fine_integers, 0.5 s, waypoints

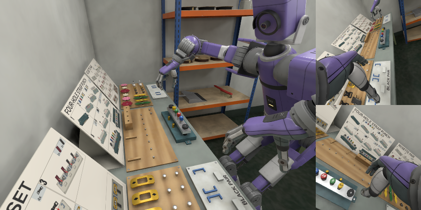R 479 -238 175, 0 0 -100, 100 2 0, 50, tips 15 14 124, 23 79 126, 7 80 125, -10 40 66. L 411 315 186, 0 -1 -100, -59 81 -1, 96, tips 15 12 123, 21 -106 124, 4 -106 125, -13 -107 122. Base. Camera 696 554 478, -18 -88 -45, -98 21 -3
47940,-23786,17538,22025,22377,3,4998,1460,1424,12430,2339,7888,12552,661,7957,12534,-1026,4011,6561,41129,31478,18565,-9737,29856,-114,9600,1501,1201,12308,2111,-10568,12423,400,-10623,12529,-1255,-10690,12154,0,0,0

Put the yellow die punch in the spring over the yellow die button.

done
